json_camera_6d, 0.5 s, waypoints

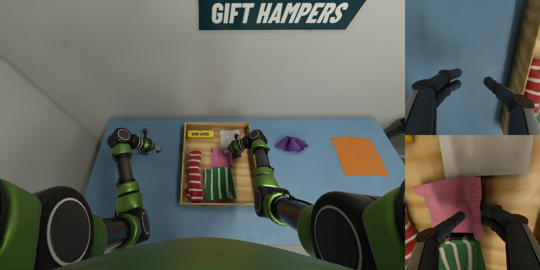R 165 123 1022, -18 49 85, 98 9 16, 26, tips 0 -22 145, 12 20 146, -12 21 146. L -273 89 912, 0 33 94, 100 -2 1, 39, tips 0 29 146, 12 -27 147, -12 -27 147. Base. Head 0 60. Camera 989, 0 -49 -87
{"right": {"position": [0.165, 0.123, 1.022], "rotation": [-0.003, -0.868, 0.496, 0.983, 0.087, 0.159], "gripper": 0.026, "thumb": [0.000, -0.022, 0.145], "index": [0.012, 0.020, 0.146], "middle": [-0.012, 0.021, 0.146]}, "left": {"position": [-0.273, 0.089, 0.912], "rotation": [-0.022, -0.943, 0.331, 1.000, -0.022, 0.005], "gripper": 0.039, "thumb": [0.000, 0.029, 0.146], "index": [0.012, -0.027, 0.147], "middle": [-0.012, -0.027, 0.147]}, "base": [0.000, 0.000, 0.000], "head": [-0.001, 1.052]}

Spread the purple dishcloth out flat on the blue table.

{"right": {"position": [0.167, 0.110, 0.999], "rotation": [-0.003, -0.870, 0.492, 0.996, 0.042, 0.081], "gripper": 0.034, "thumb": [0.000, -0.026, 0.145], "index": [0.012, 0.025, 0.146], "middle": [-0.012, 0.025, 0.146]}, "left": {"position": [-0.273, 0.089, 0.912], "rotation": [-0.023, -0.942, 0.334, 1.000, -0.024, 0.003], "gripper": 0.039, "thumb": [0.000, 0.028, 0.146], "index": [0.012, -0.027, 0.147], "middle": [-0.012, -0.027, 0.147]}, "base": [0.000, 0.000, 0.000], "head": [-0.002, 1.051]}
